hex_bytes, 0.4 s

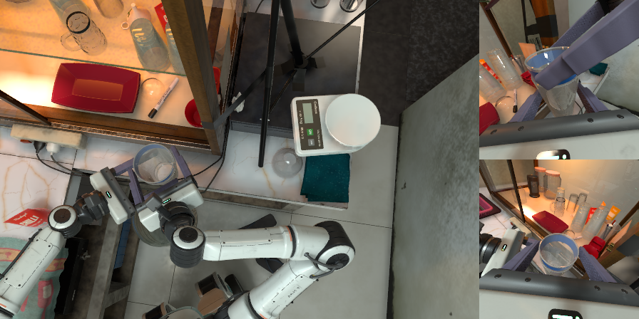R -203 854 168, -40 56 73, 87 -1 49, 101. L -199 935 172, 76 36 54, 58 0 -81, 83. Camera 1136, 0 98 20, 100 0 0

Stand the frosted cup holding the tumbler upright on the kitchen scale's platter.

6F57FB8D58008008003548008008008008008005EF
